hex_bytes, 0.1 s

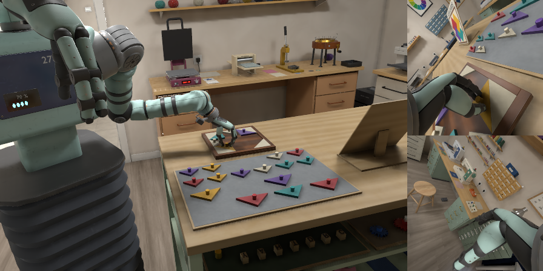R -138 80 310, -1 100 0, 64 0 -77, 81, tips 13 -10 103, 18 89 104, 3 90 105. L 58 490 1075, 0 100 0, -100 0 -2, 16, tips 12 -25 105, 20 -54 106, 6 -53 105. Base. Camera 522, -2 39 92, 100 6 0

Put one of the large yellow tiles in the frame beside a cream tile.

800800800800800800000800800800800800800800800800800800800800800800C27800800800800800800800800800800800800
